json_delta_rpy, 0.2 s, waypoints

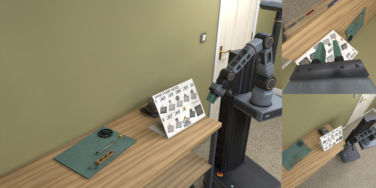R 101 -488 268, 5 -62 -78, 12 -77 62, 24. Base. Camera 1390 -1539 1097, -82 37 -43, 41 91 -2

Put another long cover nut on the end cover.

{"arm": {"position": {"x": 0.4, "y": -0.1, "z": -0.1}}, "base": {"forward": 27.5, "left": -1.3, "turn_left": -5.9}}
